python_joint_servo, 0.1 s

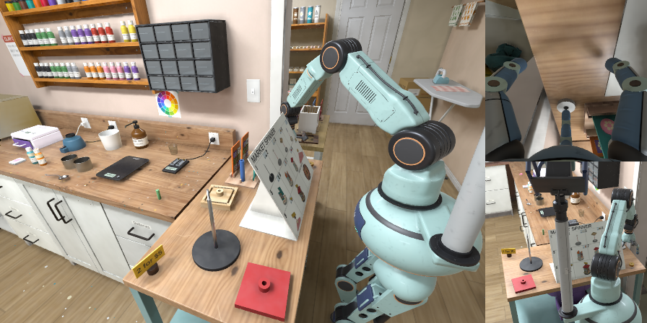R joints 39 45 92 7 38 -98, 430 -353 29, 4 0 -100, 60 80 2, 130, tips 0 -73 146, 63 37 147, -63 36 146. Torso joints 315. Base. Camera 239 721 603, 33 -81 -49, -93 -35 -5
arm.servo_j([0.686, 0.789, 1.597, 0.119, 0.665, -1.707])
arm.gripper.move(0.130)
arm.move_thumb(0.000, -0.073, 0.146)
arm.move_index(0.063, 0.037, 0.147)
arm.move_middle(-0.063, 0.036, 0.146)
torso.move(0.315)
base.move(0.000, 0.000, 0.000)

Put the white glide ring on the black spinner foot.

arm.servo_j([0.686, 0.787, 1.602, 0.119, 0.662, -1.693])
arm.move_index(0.064, 0.036, 0.147)
arm.move_middle(-0.064, 0.036, 0.147)
